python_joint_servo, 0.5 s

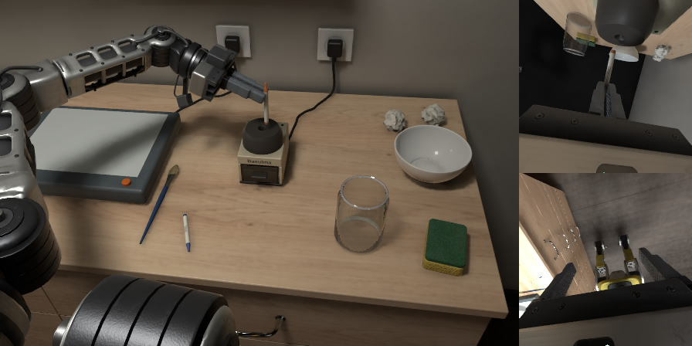R joints 123 13 -82 90 -57 103 -96, 341 7 304, 0 0 -100, 0 -100 0, 110. L joints 86 125 -90 77 -19 59 -80, 269 670 198, 92 -16 -35, 17 99 -1, 7. Torso joints 399. Camera 409 -80 705, -14 72 -68, 99 16 -4
right.servo_j([2.149, 0.220, -1.436, 1.576, -0.989, 1.799, -1.676])
right.gripper.move(0.110)
left.servo_j([1.493, 2.174, -1.568, 1.347, -0.333, 1.024, -1.398])
left.gripper.move(0.007)
torso.move(0.399)

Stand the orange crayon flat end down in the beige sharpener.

left.servo_j([1.516, 2.179, -1.592, 1.318, -0.321, 1.051, -1.427])
left.gripper.move(0.000)
